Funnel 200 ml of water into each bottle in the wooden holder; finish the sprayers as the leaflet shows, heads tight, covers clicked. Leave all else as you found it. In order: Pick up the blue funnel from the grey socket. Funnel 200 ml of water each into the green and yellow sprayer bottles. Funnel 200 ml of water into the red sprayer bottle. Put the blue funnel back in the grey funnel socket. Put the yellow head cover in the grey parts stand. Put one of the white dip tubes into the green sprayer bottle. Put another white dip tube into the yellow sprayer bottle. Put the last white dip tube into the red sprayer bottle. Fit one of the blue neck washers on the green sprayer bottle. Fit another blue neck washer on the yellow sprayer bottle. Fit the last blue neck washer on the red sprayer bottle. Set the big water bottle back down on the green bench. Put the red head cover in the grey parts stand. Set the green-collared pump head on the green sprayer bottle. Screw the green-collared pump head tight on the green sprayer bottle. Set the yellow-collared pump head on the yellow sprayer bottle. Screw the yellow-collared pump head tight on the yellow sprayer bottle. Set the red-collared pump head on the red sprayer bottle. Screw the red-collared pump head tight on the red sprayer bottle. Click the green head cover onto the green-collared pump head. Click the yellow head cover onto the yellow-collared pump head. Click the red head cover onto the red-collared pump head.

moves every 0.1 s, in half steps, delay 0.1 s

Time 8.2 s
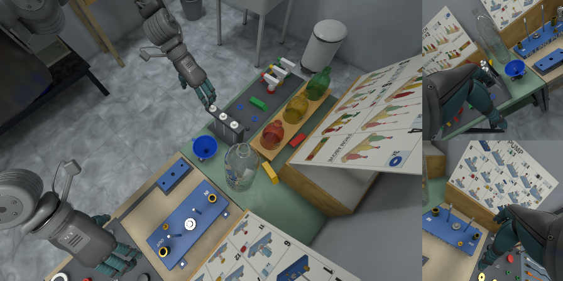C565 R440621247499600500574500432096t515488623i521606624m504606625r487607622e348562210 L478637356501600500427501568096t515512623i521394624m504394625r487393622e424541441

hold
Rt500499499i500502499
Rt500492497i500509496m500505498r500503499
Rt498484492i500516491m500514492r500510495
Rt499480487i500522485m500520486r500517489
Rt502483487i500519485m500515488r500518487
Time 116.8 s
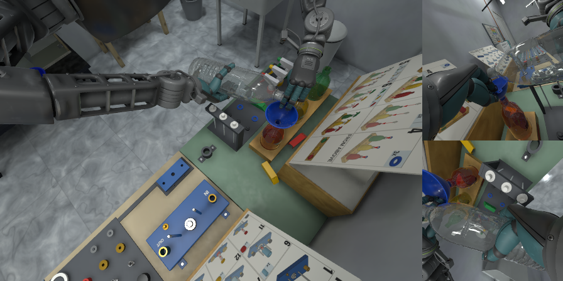C565 R508621358574499567505600496074t513504624i521593625m504593625r488596622e407544291 L547626334477585453523551583000t516460624i525450626m507445625r489456556e555574461

hold
hold
hold
hold
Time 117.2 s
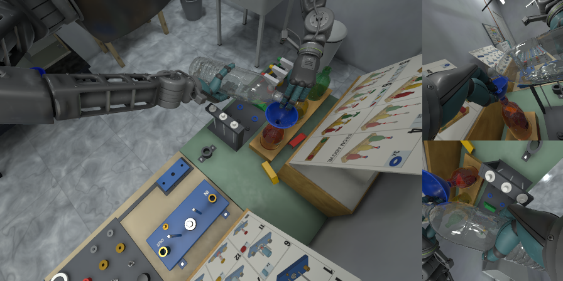C565 R508621358574499567505600496074t513504624i521593625m504593625r488596622e407544291 L547626334477585453523551583000t516460624i525450626m507445625r489456556e555574461

hold
hold
hold
hold
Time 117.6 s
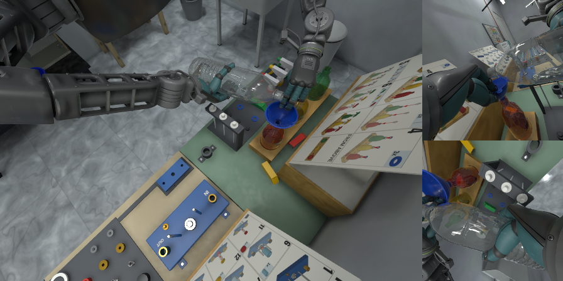C565 R508621358574499567505600496074t513504624i521593625m504593625r488596622e407544291 L547626334477585453523551583000t516460624i525450626m507445625r489456556e555574461

hold
hold
hold
hold
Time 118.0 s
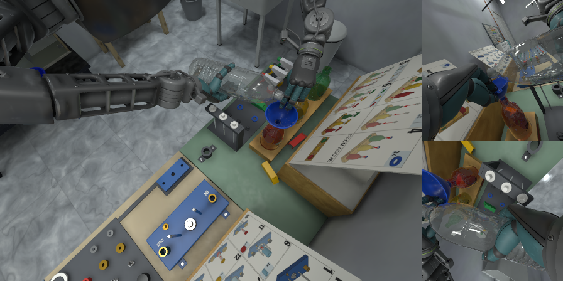C565 R508621358574499567505600496074t513504624i521593625m504593625r488596622e407544291 L547626334477585453523551583000t516460624i525450626m507445625r489456556e555574461

hold
hold
hold
hold
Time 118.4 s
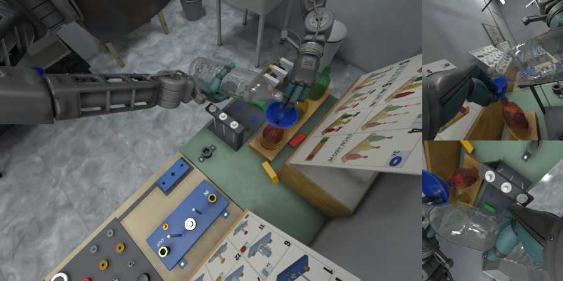C565 R508621358574499567505600496074t513504624i521593625m504593625r488596622e407544291 L547626334477585453523551583000t516460624i525450626m507445625r489456556e555574461

hold
hold
hold
hold
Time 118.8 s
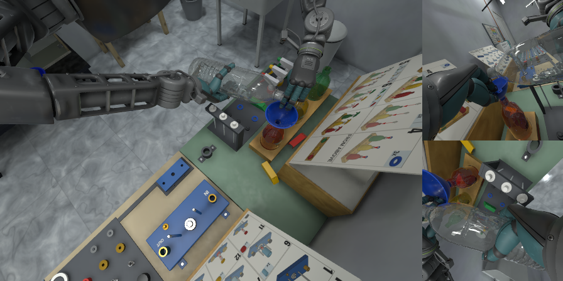C565 R508621358574499567505600496074t513504624i521593625m504593625r488596622e407544291 L547626334477585453523551583000t516460624i525450626m507445625r489456556e555574461

hold
hold
hold
hold
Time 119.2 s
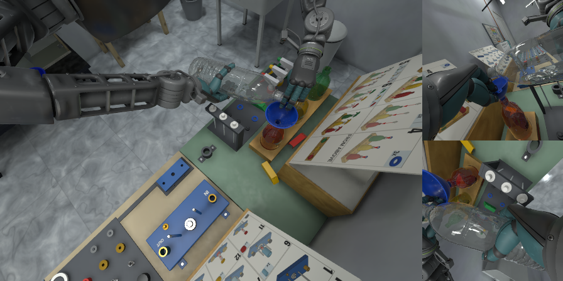C565 R508621358574499567505600496074t513504624i521593625m504593625r488596622e407544291 L547626334477585453522551583000t516460624i525450626m507445625r489456556e555574461

hold
hold
hold
hold
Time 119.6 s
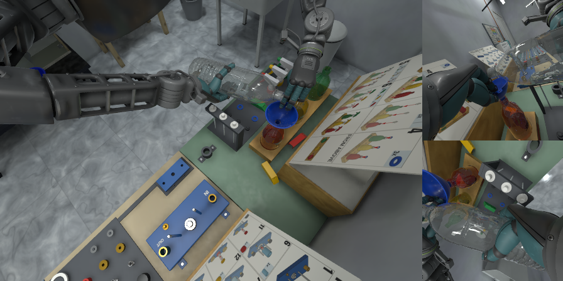C565 R508621358574499567505600496074t513504624i521593625m504593625r488596622e407544291 L547626334477585453523551583000t516460624i525450626m507445625r489456556e555574461

hold
hold
hold
hold
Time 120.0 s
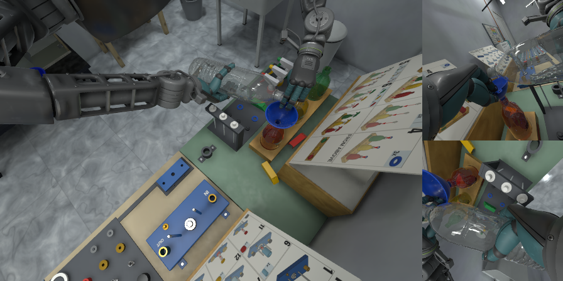C565 R508621358574499567505600496074t513504624i521593625m504593625r488596622e407544291 L547626334477585453523551583000t516460624i525450626m507445625r489456556e555574461

hold
hold
hold
hold
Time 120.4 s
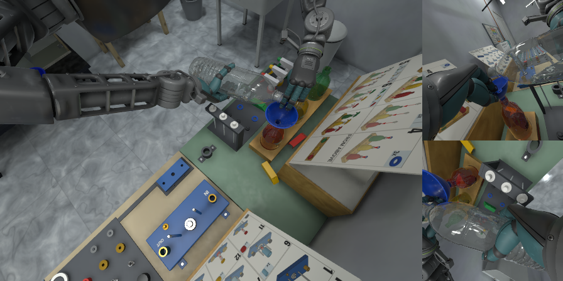C565 R508621358574499567505600496074t513504624i521593625m504593625r488596622e407544291 L547626334477585453523551583000t516460624i525450626m507445625r489456556e555574461

hold
hold
hold
hold
